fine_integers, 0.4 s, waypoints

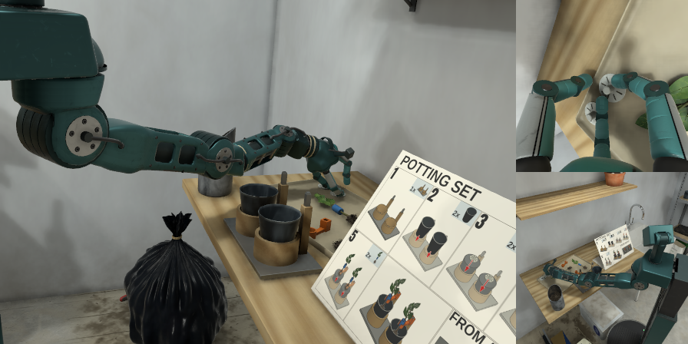R 849 8 909, 58 -22 -79, -73 28 -62, 30, tips 0 -24 153, 20 12 152, -20 12 152. Base. Camera -228 -717 1367, 68 66 -32, 71 -70 7
84937,771,90917,-15067,21950,-7519,3004,0,-2371,15276,2008,1160,15212,-1997,1153,15238,0,0,0

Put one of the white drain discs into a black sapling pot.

84947,758,90683,-15089,21972,-7503,2108,0,-1787,15134,1528,835,15058,-1413,825,15083,-1,0,-3
